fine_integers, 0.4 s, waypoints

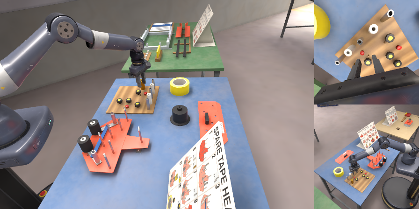R 596 347 90, 0 0 -100, -63 -78 1, 34. Base. Camera 625 -569 625, 4 79 -61, 99 -12 -9
59569,34706,8986,29544,-10508,-38,3411,0,0,0

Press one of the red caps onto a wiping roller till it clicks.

60833,36088,8631,29524,-10631,44,3411,-56,-62,-3
